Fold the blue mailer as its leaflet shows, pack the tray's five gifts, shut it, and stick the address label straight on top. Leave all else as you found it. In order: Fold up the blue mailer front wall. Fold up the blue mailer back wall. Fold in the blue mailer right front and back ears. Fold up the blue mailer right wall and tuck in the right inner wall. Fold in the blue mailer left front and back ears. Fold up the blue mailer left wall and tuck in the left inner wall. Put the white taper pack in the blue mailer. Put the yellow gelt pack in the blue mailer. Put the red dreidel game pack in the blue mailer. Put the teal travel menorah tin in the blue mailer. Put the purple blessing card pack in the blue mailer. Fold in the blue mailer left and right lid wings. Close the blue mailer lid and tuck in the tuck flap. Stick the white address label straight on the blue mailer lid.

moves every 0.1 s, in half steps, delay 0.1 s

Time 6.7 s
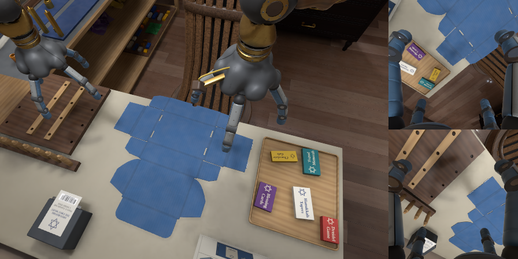C561 R392637364500600500595500470195t500390679i609500679m500609679r391500679e361545462 L523613326500600500405500530196t500610679i610500679m500390679r390500679e623515338

hold
hold
hold
hold
hold
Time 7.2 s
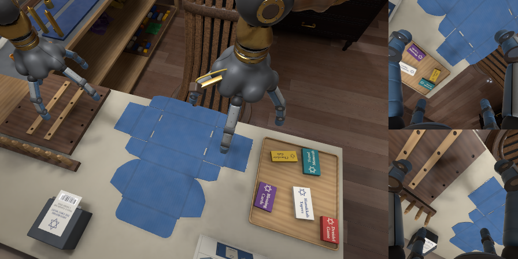C561 R391637364500600500595500470195t500390679i609500679m500609679r391500679e361545462 L523613325500600500405500530196t500610679i610500679m500390679r390500679e623515338

L499502502502500501500
L494506506503498504500
L490512510503496506500
L488516514506496510500e503516506
L483520518508494514500e506522510
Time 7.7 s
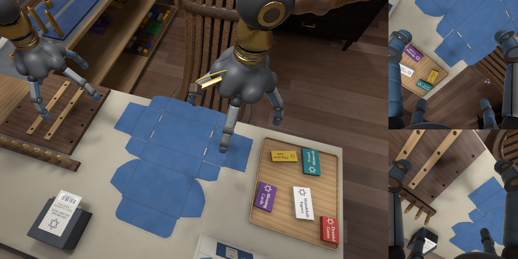C561 R391638364500600500595500470195t500390679i609500679m500609679r391500679e361545462 L521615326497600502404497529196t500610679i610500679m500390679r390500679e623517338

L477524522508492518500e508528514
L471528523509490521500e509534516
L467530523513488523500e512538520
L462530525513486526500e512546525
L456528526514486528500e511550529
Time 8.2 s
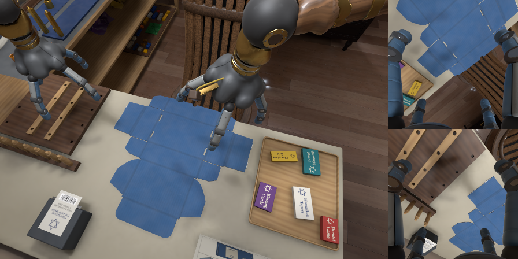C561 R391637364500600500595500470195t500390679i609500679m500609679r391500679e361545462 L513622332480597511404479519196t500610679i610500679m500390679r390500679e626525342

L451528523514482533500e512552532
L448526520513478534500e514556537
L445522518515478535500e512560541
L442518514514474537500e510562544
L442514507513470539500e507564549
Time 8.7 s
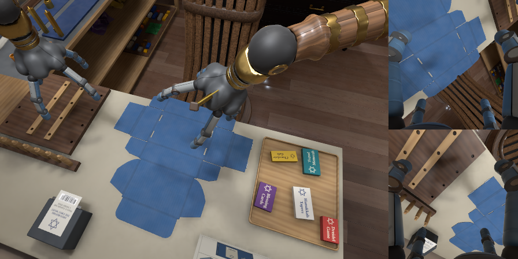C561 R391637364500600500595500470195t500390679i609500679m500609679r391500679e361545462 L498629338451585517413450498196t500610679i610500679m500390679r390500679e629539351

L444510499512468541500e505566553
L445506493510466540500e502566556
L449504486510464540500e496568557
L455500478510460540500e492566560
L463500468508458539500e489566562
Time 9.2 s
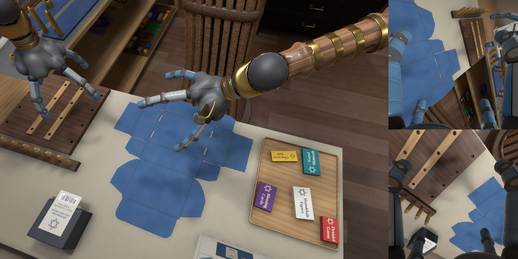C561 R391637364500600500595500470195t500390679i609500679m500609679r391500679e361545462 L480631336420560506442426467196t500610679i610500679m500390679r390500679e630556365

L470498463508456536500e484564562
L477500458509454534500e480562562
L486502454507452533500e474560564
L497504455506450531500e472558564
L507506454505450528500e468554562
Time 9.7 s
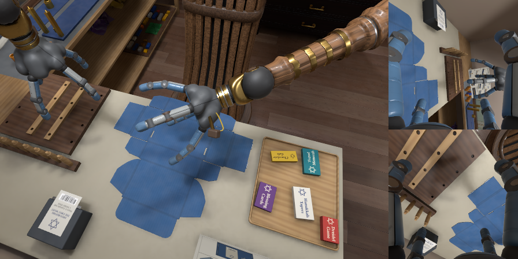C561 R391637364500600500595500469195t500390679i609500679m500609679r391500679e361545462 L472630323409531474487417445196t500610679i610500679m500390679r390500679e626573382

L515512456506450526500e464550558
L520514459505450523500e460548556
L527518462506452522500e456544556
L532520467506452519500e455540553
L535522474506454515500e453536549
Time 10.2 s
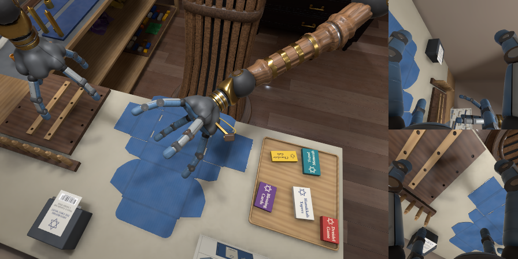C561 R391637364500600500595500470195t500390679i609500679m500609679r391500679e361545462 L477633310424514436533424444196t500610679i610500679m500390679r390500679e617586398

L536524481507456513500e453534549
L537524486508456511500e451530544
L536524492506458510500
L536524497505462507500
L534522500506466506500
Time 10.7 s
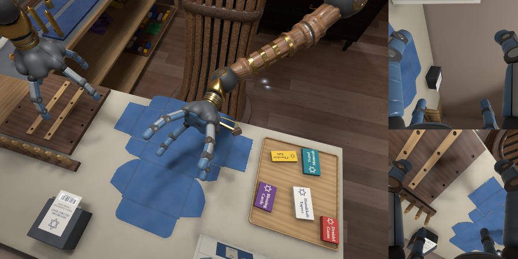C561 R391637364500600500595500470195t500390679i609500679m500609679r391500679e361545461 L487640304454511412562433459196t500610679i610500679m500390679r390500679e606594410

L530520503506468506500
L527518505507472504500
L523516508505476503500
L520514509505480503500
L516510509504482502500
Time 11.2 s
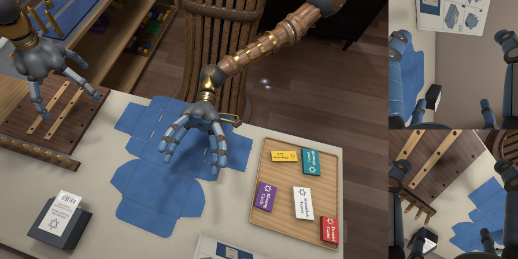C561 R391637364500600500595500470195t500390679i609500679m500609679r391500679e361545461 L495646304479515403574438474196t500610679i610500679m500390679r390500679e597597417

L512506507504486502500
L511504506502490501500
L509502505
L504502502500498500500
hold
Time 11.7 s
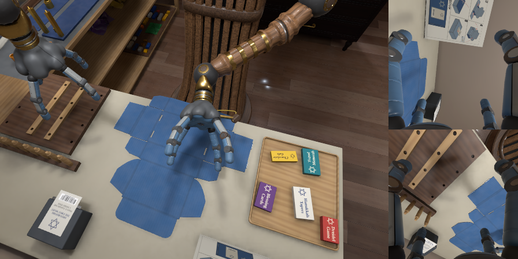C561 R391638364500600500595500470195t500390679i609500679m500609679r391500679e361545461 L498648306489517402577439481196t500610679i610500679m500390679r390500679e593599419

hold
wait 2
L504498502
L505496503
hold
hold
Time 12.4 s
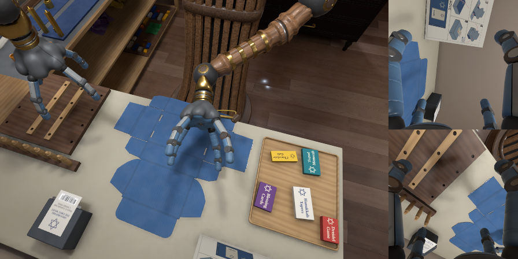C561 R391637364500600500595500470195t500390679i609500679m500609679r391500679e361545461 L499648306490517402577439481196t500610679i610500679m500390679r390500679e593599419

hold
hold
L502498501502498501500
L504498497503498504500
L505496496501496507500
L508496493501494510500e490502497
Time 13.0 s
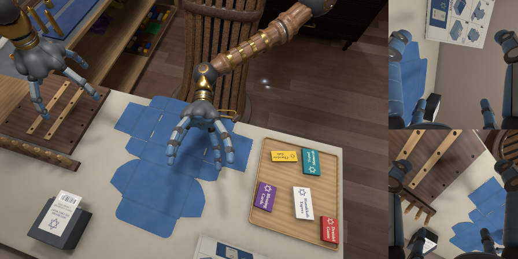C561 R391637364500600500595500470195t500390679i609500679m500609679r391500679e361545461 L499648305491518402578441482196t500610679i610500679m500390679r390500679e593599419

L508496490505492512500e489502494
L508496489506490515500e486502497
L508494489507488517500e483502498
L511494488507486520500e481502497
L512496486508484523500e479502497
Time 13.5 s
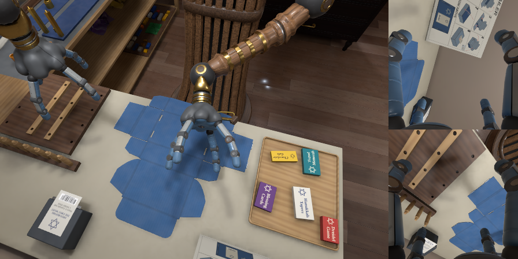C561 R391637364500600500595500470195t500390679i609500679m500609679r391500679e361545461 L501647302497522402587453487196t500610679i610500679m500390679r390500679e590599418

L512498486507482524500e477504496
L514498487509480525500e477504496
L517500486509480525500e477502496
L519500485509478525500e477502496
L520502488510478528500e477502496
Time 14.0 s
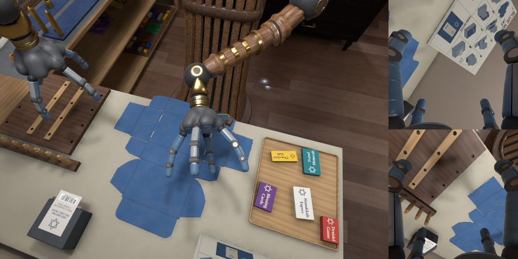C561 R391637364500600500595500470195t500390679i609500679m500609679r391500679e361545461 L505648297509530405597476501196t500610679i610500679m500390679r390500679e586599417

L520502488510478528500e479502497
L523502487509476525500e479500497
L525502491509476525500e480500496
L525502491509476525500e481500497
L525504491509476525500e482500495
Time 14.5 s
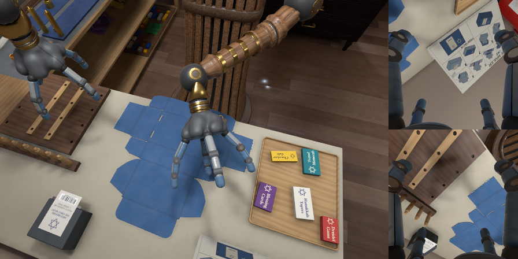C561 R391637364500600500595500470195t500390679i609500679m500609679r391500679e361545461 L511649294520543412597501523196t500610679i610500679m500390679r390500679e581600415

L525506496511474526500e482500495
L524506497510474528500e482500495
L522506501510474528500e483500493
L521506503511472526500
L521510507511472526500
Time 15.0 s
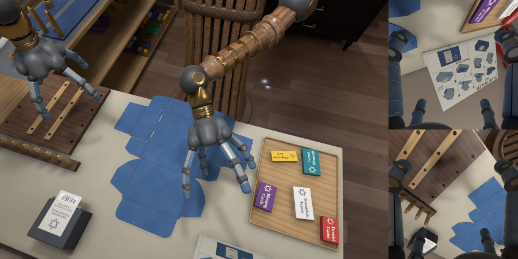C561 R391637364500600500595500470195t500390679i609500679m500609679r391500679e361545461 L517652293528557423585522548196t500610679i610500679m500390679r390500679e577600414

L518512510511472526500e487498491
L517512511511472526500e488498489
L515512515512472527500e491498488
L514512517513470526500e491498488
L509514521513470526500e489498487
